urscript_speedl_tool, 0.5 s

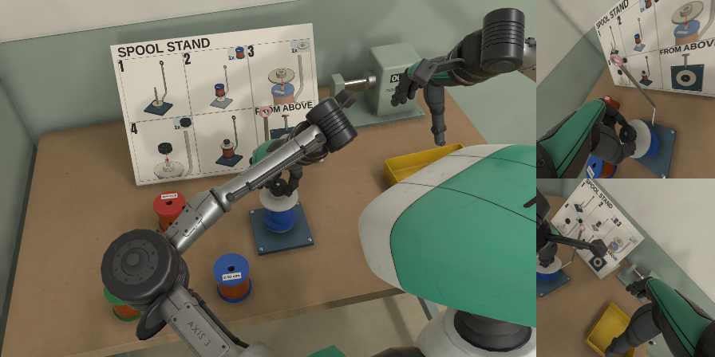R 226 544 656, 0 100 0, -40 0 92, 96, tips 15 -12 123, 21 106 124, 4 106 125, -13 107 122, -28 104 102. L -14 668 626, 0 100 0, 87 0 -49, 15, tips 14 -27 124, 15 -67 126, 6 -45 62, -10 -42 56, -22 -42 51. Base. Camera 795, -3 72 69, 100 5 0

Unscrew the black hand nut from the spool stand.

speedl(in_tool([0.000, 0.000, 0.000, 0.00, 0.00, 0.00]), a=5) # right
rq_move(0) # right
set_thumb([0.000, 0.000, 0.000]) # right
set_index([0.000, 0.000, 0.000]) # right
set_middle([0.000, 0.000, 0.000]) # right
set_ring([0.000, 0.000, 0.000]) # right
set_little([0.000, 0.000, 0.000]) # right
speedl(in_tool([0.000, 0.000, -0.002, -0.01, 0.00, -1.01]), a=5) # left
rq_move(255) # left
set_thumb([0.000, 0.000, 0.000]) # left
set_index([0.000, 0.000, 0.000]) # left
set_middle([0.000, 0.000, 0.000]) # left
set_ring([0.000, 0.000, 0.000]) # left
set_little([0.000, 0.000, 0.000]) # left
set_base([0.000, 0.000, 0.000])
